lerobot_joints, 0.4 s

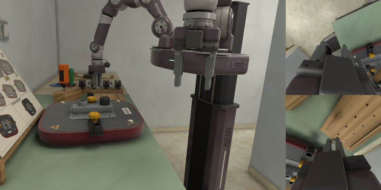R joints 39 31 48 80 0 20 12, 345 -426 909, 0 0 -100, -79 -62 0, 17. L joints 42 16 15 120 0 29 3, 295 402 1075, 0 1 -100, 70 -71 0, 58. Torso joints 821. Base. Camera 601 803 1156, -40 -89 -23, -92 40 4
{"right_j1.pos": 39.4, "right_j2.pos": 31.3, "right_j3.pos": 48.4, "right_j4.pos": 79.9, "right_j5.pos": 0.0, "right_j6.pos": 20.4, "right_j7.pos": 12.4, "right_grip.pos": 18, "left_j1.pos": 42.1, "left_j2.pos": 16.1, "left_j3.pos": 14.6, "left_j4.pos": 119.7, "left_j5.pos": -0.4, "left_j6.pos": 29.3, "left_j7.pos": 3.0, "left_grip.pos": 61, "t1.pos": 820.8, "forward.pos": 0.0, "left.pos": 0.0, "turn_left.pos": 0.0}

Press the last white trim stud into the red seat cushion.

{"right_j1.pos": 39.8, "right_j2.pos": 31.1, "right_j3.pos": 48.5, "right_j4.pos": 80.1, "right_j5.pos": 0.3, "right_j6.pos": 20.2, "right_j7.pos": 11.7, "right_grip.pos": 0, "left_j1.pos": 42.2, "left_j2.pos": 15.5, "left_j3.pos": 14.6, "left_j4.pos": 120.4, "left_j5.pos": -0.3, "left_j6.pos": 29.0, "left_j7.pos": 2.8, "left_grip.pos": 61, "t1.pos": 820.8, "forward.pos": 57.0, "left.pos": 34.9, "turn_left.pos": 0.0}
